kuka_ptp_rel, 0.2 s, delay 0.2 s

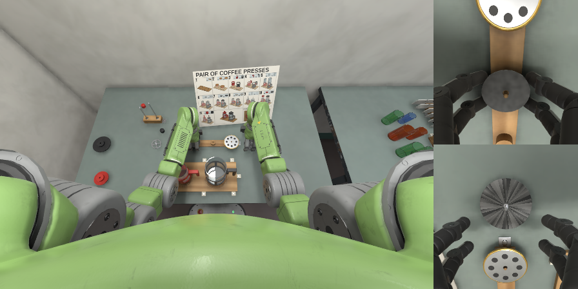R joints -5 -17 60 44 147 105 -28, 474 -164 52, 0 0 -100, -100 -1 0, 90, tips 18 -53 147, 18 53 147, -18 53 147, -18 -53 147. L joints -11 -2 26 65 145 108 -23, 475 118 16, 0 0 -100, 100 1 0, 47, tips 19 32 146, 18 -31 146, -18 -31 146, -18 31 146. Torso joints 830. Base. Head 0 66. Camera 93 -1 853, 41 0 -91, 0 -100 0

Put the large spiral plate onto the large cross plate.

R: PTP_REL {A1 -3.33, A2 1.11, A3 0.11, A4 -0.07, A5 -0.78, A6 1.60, A7 2.53}
R: GRIP(89.0)
L: PTP_REL {A1 -0.05, A2 -0.05, A3 0.03, A4 0.06, A5 -0.04, A6 0.04, A7 0.03}
L: GRIP(38.6)
L: SET_thumb({thumb_x 0.0, thumb_y -2.3, thumb_z -0.1})
L: SET_index({index_x 0.0, index_y 4.2, index_z -0.6})
L: SET_middle({middle_x 0.0, middle_y 3.7, middle_z -0.6})
L: SET_ring({ring_x 0.0, ring_y -4.2, ring_z -0.6})
